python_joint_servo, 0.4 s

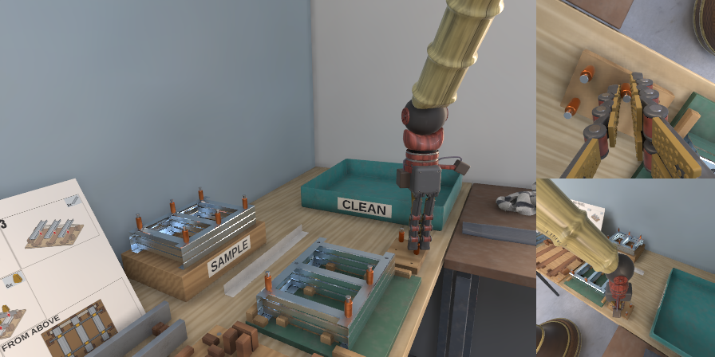R joints 75 47 12 84 0 38 -84, 204 -638 40, 0 1 -100, -16 99 1, 10. Torso joints 310. Base. Camera 341 145 431, 23 -93 -30, -97 -22 -7
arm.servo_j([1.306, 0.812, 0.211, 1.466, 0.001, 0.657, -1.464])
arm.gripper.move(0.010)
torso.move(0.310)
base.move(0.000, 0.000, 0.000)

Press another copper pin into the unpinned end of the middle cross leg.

arm.servo_j([1.305, 0.800, 0.209, 1.470, 0.001, 0.667, -1.463])
arm.gripper.move(0.000)
